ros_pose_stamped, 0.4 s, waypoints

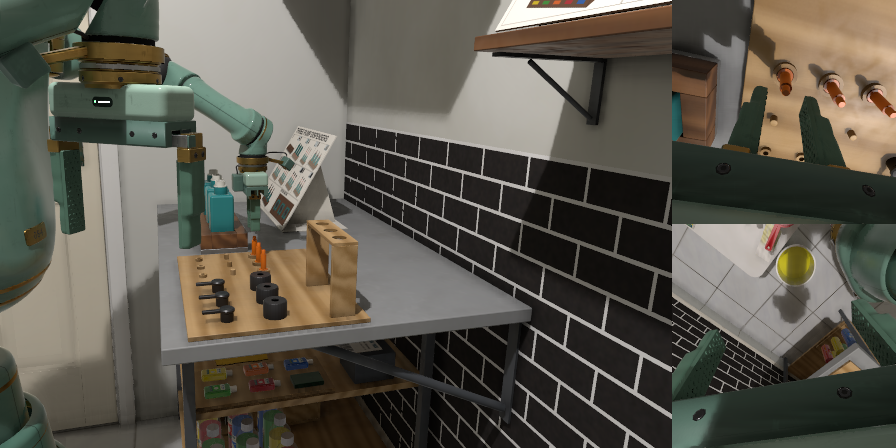R 385 -314 257, -1 0 -100, -94 34 0, 110. L 430 399 87, 1 -1 -100, 26 -97 1, 30. Base. Camera 536 -784 375, 6 97 -23, 100 -6 3
right_pose: {position: {x: 0.3850, y: -0.3142, z: 0.2572}, orientation: {x: 0.573, y: -0.819, z: 0.000, w: 0.004}}
right_gripper: {position: 0.1100}
left_pose: {position: {x: 0.4295, y: 0.3990, z: 0.0867}, orientation: {x: 0.992, y: 0.129, z: 0.005, w: 0.003}}
left_gripper: {position: 0.0296}
base: {forward: 0.0000, left: 0.0000, turn_left: 0.000}

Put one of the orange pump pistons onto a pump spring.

right_pose: {position: {x: 0.3853, y: -0.3143, z: 0.2569}, orientation: {x: 0.573, y: -0.819, z: 0.000, w: 0.004}}
left_pose: {position: {x: 0.4306, y: 0.3981, z: 0.0431}, orientation: {x: 0.992, y: 0.129, z: 0.005, w: 0.003}}
